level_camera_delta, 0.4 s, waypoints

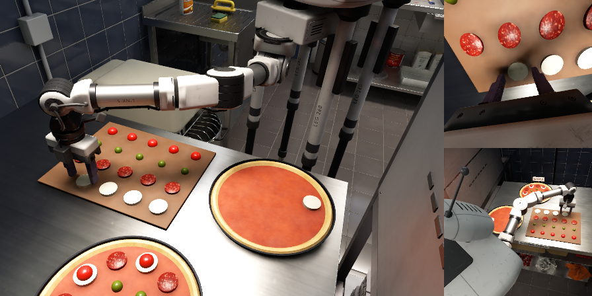R -328 575 585, 0 100 0, 94 0 -35, 57. Base. Camera 614, 3 63 78, 100 -4 0

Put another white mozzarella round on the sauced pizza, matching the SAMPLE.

R501515500500500500497
